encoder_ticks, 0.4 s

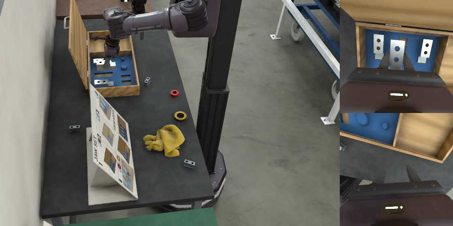R joints 85 85 -123 128 -59 -22 -78, 271 -321 140, 0 1 -100, 42 -91 -1, 56. L joints 74 -10 -110 71 -68 -28 -3, 446 -104 110, 30 4 -95, 10 -100 -1, 34. Torso joints 928. Base. Camera 299 1536 1348, -9 -71 -70, -100 8 5
3011,3010,654,3507,1382,1793,1164,56,2888,1938,796,2855,1274,1734,2012,34,928,0,0,2048

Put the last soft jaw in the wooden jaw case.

3011,3008,654,3508,1382,1791,1167,56,2844,1868,765,2696,1339,1760,1930,0,928,0,0,2048
